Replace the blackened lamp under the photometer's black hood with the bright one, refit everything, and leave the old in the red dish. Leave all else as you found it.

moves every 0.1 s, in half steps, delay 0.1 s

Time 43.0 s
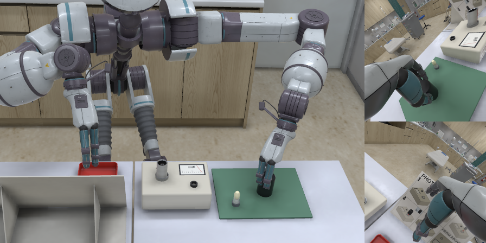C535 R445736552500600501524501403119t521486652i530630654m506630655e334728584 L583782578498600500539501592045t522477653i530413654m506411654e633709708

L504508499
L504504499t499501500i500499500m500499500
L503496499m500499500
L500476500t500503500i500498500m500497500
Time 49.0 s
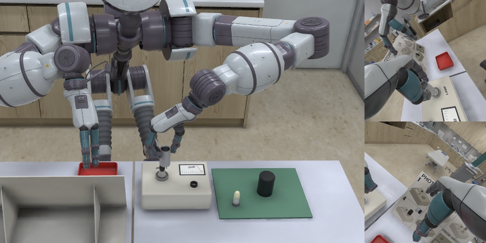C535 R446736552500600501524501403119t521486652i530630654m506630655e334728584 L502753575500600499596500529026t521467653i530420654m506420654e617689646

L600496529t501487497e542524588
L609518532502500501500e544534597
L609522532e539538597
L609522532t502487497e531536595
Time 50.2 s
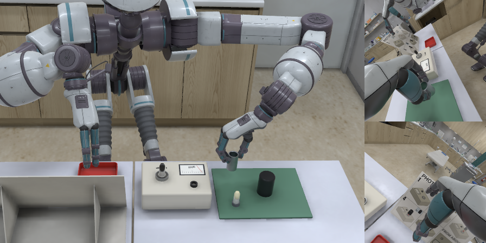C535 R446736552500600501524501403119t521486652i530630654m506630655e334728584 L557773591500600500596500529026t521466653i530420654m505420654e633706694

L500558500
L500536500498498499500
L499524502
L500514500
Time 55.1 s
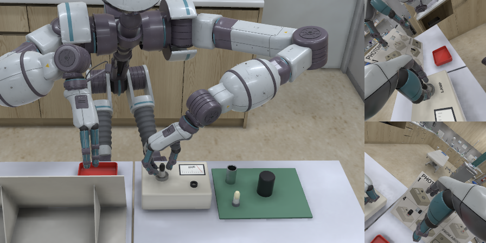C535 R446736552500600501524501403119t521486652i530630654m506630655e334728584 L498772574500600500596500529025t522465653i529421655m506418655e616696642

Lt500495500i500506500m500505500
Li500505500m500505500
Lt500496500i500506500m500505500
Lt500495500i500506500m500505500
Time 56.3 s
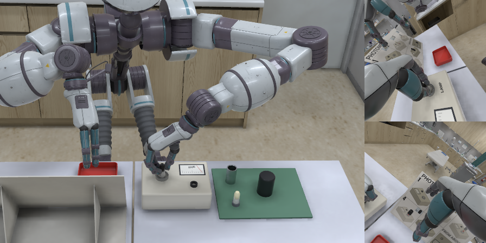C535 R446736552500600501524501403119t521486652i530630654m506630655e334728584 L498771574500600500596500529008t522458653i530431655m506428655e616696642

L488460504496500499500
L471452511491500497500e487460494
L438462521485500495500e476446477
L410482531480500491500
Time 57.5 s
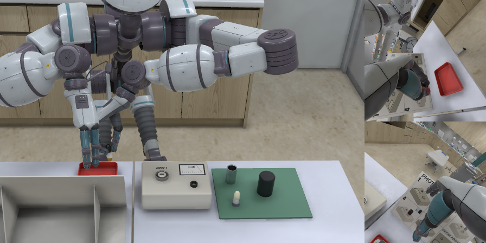C535 R446736552500600501524501403119t521486652i530630654m506630655e334728584 L452766589514589457596499529006t521457653i530432655m505429655e583683609

L463590515480502496500e429586440
L485592506486500497500e462588462
L500576500e485574482
L502552501e496546492
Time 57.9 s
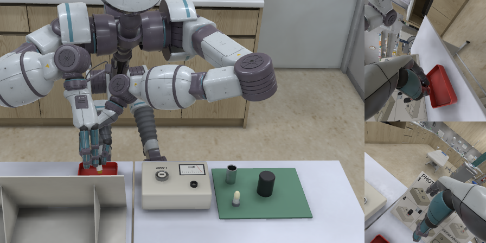C535 R446736552500600501524501403119t521486652i530630654m506630655e334728584 L445783591517583447596500529006t521457653i530432655m505429655e567698595

L502534501
L499524502
L500514500
L501506498
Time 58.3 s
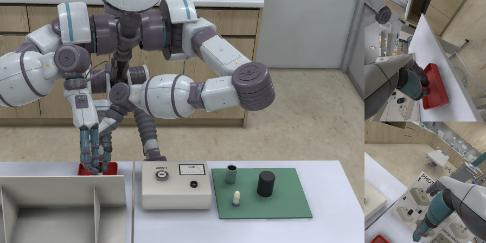C535 R446736552500600501524501403119t521486652i530630654m506630655e334728584 L445790591517583446596500529006t521457653i530432655m505429655e566706594

hold
hold
Lt501491497i499507497
Lt500497499i500502499m500501499
Lt500501500i500499500m500499500
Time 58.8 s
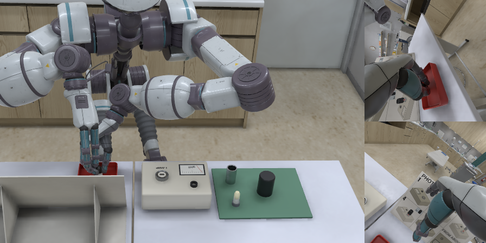C535 R446736552500600501524501403119t521486652i530630654m506630655e334728584 L445791591517583446596500529006t521457653i530432655m505429655e566707594

hold
Lt500501500i500499500m500499500
Lt500501500i500499500m500499500
Lt500503500i500497500m500497500
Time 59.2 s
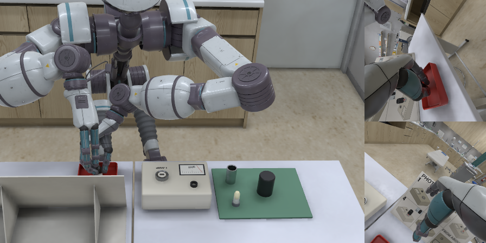C535 R446736552500600501524501403119t521486652i530630654m506630655e334728584 L445791591517583446596500529010t521459654i530430655m505427655e566707594

Lt500506500i500491500m500493500
Lt500508500i500487500m500490500
Lt500508500i500488500m500491500
Lt500504500i500493500
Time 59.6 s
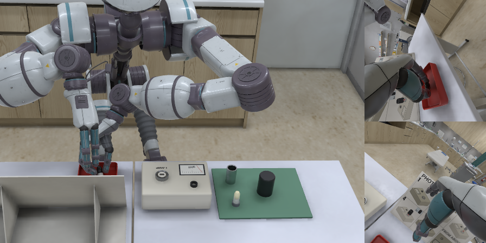C535 R446736552500600501524501403119t521486652i530630654m506630655e334728584 L445791591517583446596500529026t521466654i530420655m505419655e566707594

hold
hold
hold
L500496500
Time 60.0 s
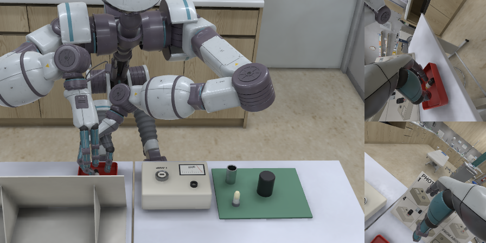C535 R446736552500600501524501403119t521486652i530630654m506630655e334728584 L445791591517583446596500529033t521468654i530416655m505415655e566707594

L500476500
L500452500
L504422499504500501500e516426516
L513404498508500503500e534404530
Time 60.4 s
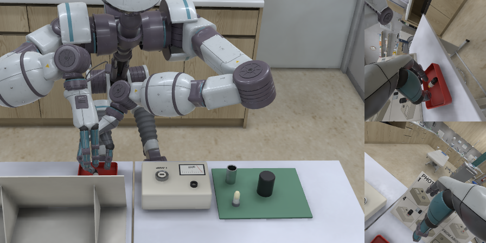C535 R446736552500600501524501403119t521486652i530630654m506630655e334728584 L445786591517583446596500529033t521468654i530415655m505415655e566703595

Re497496501 L537400491509500503500e564404555
L562416485511500504500e590420577
L590448477515500505500e615448598
L606476472515500505500e622476608
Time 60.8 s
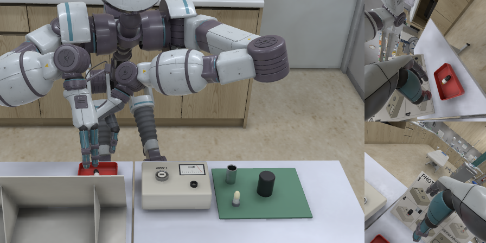C535 R445736552500600501525501403119t521486652i530630654m506630655e334728584 L452767589515586451596500529033t521468654i530415655m505415655e578685605

L615494471515500505500e617490615
L615500473517498506500e603494615
L613498470517498506500e586490613
L613498470517498506500e573484611
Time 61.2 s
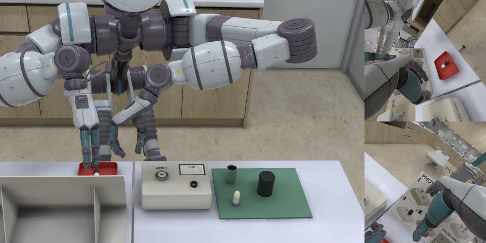C535 R446736552500600501525501403119t521486652i530630654m506630655e334728584 L475764584512591461596500529033t521468654i530415655m505415655e603681628

L613500470517500506500e565510602
L613498470517500506500e563536595
L613502470518500504500
L615502471518500504500
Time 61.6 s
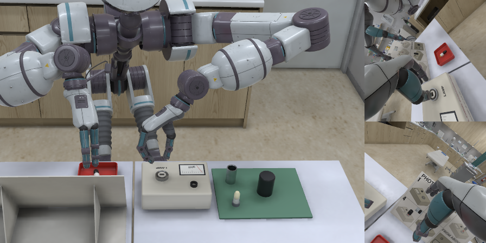C535 R446736552500600501524501403119t521486652i530630654m506630655e334728585 L501764578507596473596501529033t521468654i530415655m505415655e620686654

L613500470518500504500
L613500470518498504500e525530553
L613502470518498504500e520528542
L615502471516500503500e513524532
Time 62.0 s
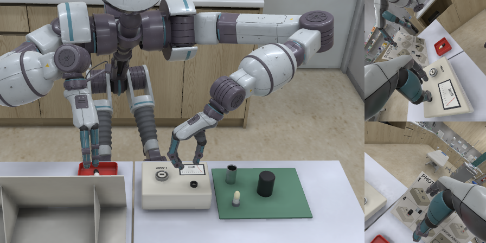C535 R446736552500600501524501403119t521486652i530630654m506630655e334728584 L522764573504598483596501529033t521468654i530415655m505415655e625691664

L615502471516500503500e511522525
L611506472515500501500e508520515
L602522473513500500500e504514508
L588542477510500501500
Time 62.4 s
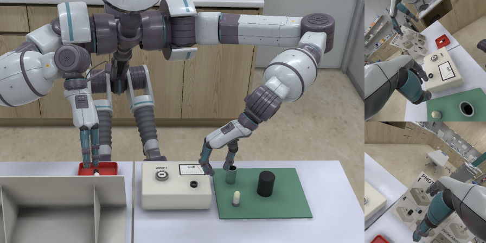C535 R446736552500600500524500403119t521486652i530630654m506630655e334727585 L545765567501600493596501529033t521468654i530415655m505415655e628697671

L558550486508500501500
L526544492506500500500
L504528499
L500510500
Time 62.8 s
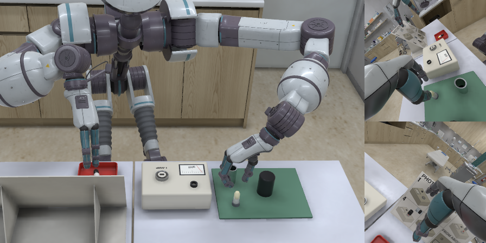C535 R446736552500600501524501403119t521486652i530630654m506630655e334728584 L558774564499600500596501529033t521468654i530415655m505415655e628701670

hold
L500500500501500498500
hold
L500504500
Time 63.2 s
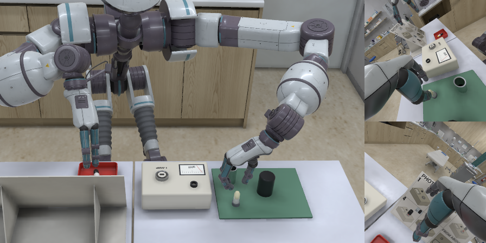C535 R446736552500600501524501403119t521486652i530630654m506630655e334728584 L558775564500600500596500529033t521468654i530415655m505415655e628701669

L504518499
L507534498e499506496
L507544498e499506496
L504544499
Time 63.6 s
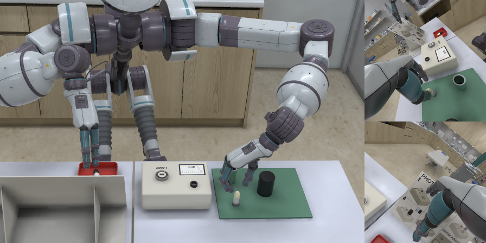C535 R446736552500600501524501403119t521486652i530630654m506630655e334728584 L559780564500600500596500529033t521468654i530415655m505415655e628702668

L502540501
L502528501
L500516500
L500504500
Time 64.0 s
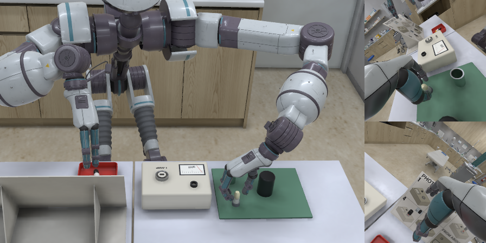C535 R446736552500600501524501403119t521486652i530630654m506630655e334728584 L559787564500600501596500529033t521468654i530415655m505415655e628705668

hold
hold
Lt500494500i500505500m500504500
Lt500492500i500506500m500505500
Li500507500m500505500
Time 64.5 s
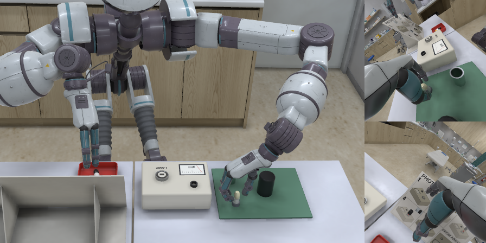C535 R446736552500600501524501403119t521486652i530630654m506630655e334728584 L559787564500600500596500529028t521466654i530418655m505417655e628705668

Lt500494500i500507500m500506500
Lt500495500i500507500m500505500
Lt500495500i500507500m500506500
Lt500494500i500507500m500506500
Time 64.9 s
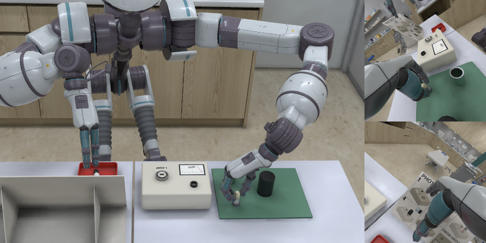C535 R446736552500600501524501403119t521486652i530630654m506630655e334728584 L559787564500600500596500529014t521459654i530425655m505423655e628705668

Lt500494500i500507500m500506500
Lt500498499i500504499m501501499
Lt500493497i499504498m501502498
Lt501489496i499506497m501503498
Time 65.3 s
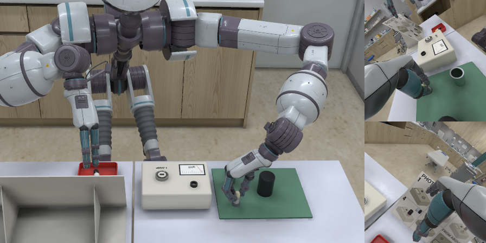C535 R446736552500600501524501403119t521486652i530630654m506630655e334728584 L559787564500600500596500529007t521457655i530431656m505426656e628705668

Li499504498
L500492500t501491497i500505498
L500480500m500504498
L500460500
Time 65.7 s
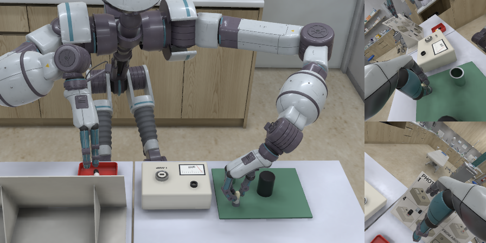C535 R446736552500600501524501403119t521486652i530630654m506630655e334728584 L559787564500600500596500529007t521455653i530431655m506426655e628705668

L500440500e501478509
L493420502e500466506
L482404503e498466506
L458410507e496470499
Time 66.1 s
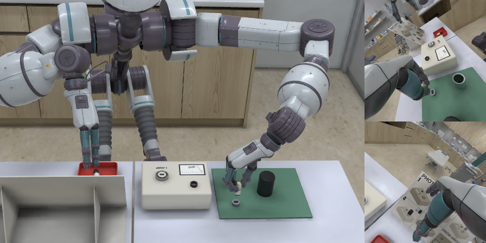C535 R446736552500600501525501403119t521486652i530630654m506630655e334728584 L559775564500600500596500529006t521455653i530431655m506426655e628701670

L429434512e492468487
L404466516t501490497i499506498m500505498e489474475
L391486516t501491497i499505498e486476466
L387498517e484482459
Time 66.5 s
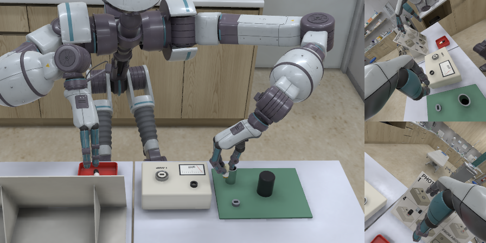C535 R446736552500600501524501403119t521486652i530630654m506630655e334728584 L546761566501600500596499529006t521455653i530431655m506426654e627694667

L387498517t501490497i500506498e480478453
L388500519t501489497i500507498e477476450
L389500518t501488497e470472444
L391504516e467474441
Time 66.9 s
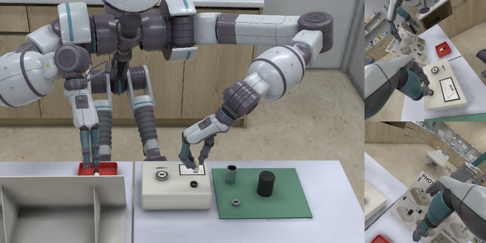C535 R446736552500600501524501403119t521486652i530630654m506630655e334728584 L522760570501600500596499529006t521455653i530431655m505426654e622689657

L395512518m501505498e465476440
L417522514
L451532507
L480530502
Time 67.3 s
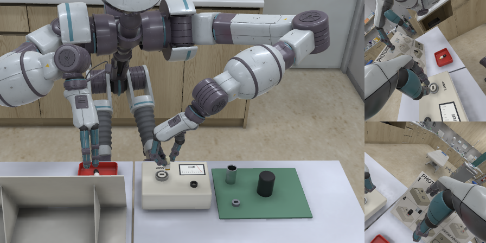C535 R446736552500600501524501403119t521486652i530630654m506630655e334728584 L501762574501600500596499529006t521455653i530432655m506426655e615684645

L496516501
Lt501492497i500504498m500504498
L500500500
Lt501492498
